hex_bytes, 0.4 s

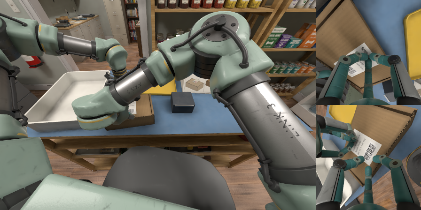R -154 373 302, -6 79 62, 7 62 -78, 24, tips 0 -20 146, 18 10 147, -18 10 147. L -161 394 409, 0 100 1, -9 -1 100, 5, tips 0 12 144, 8 -4 143, -9 -5 143. Base. Head 11 47. Camera 489, 0 73 68, 100 0 0

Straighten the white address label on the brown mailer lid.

7F680E7E8800800800D428008008008008008008008008008007F67FA800800800DF98008648358597C98367A77CC835800800800800800
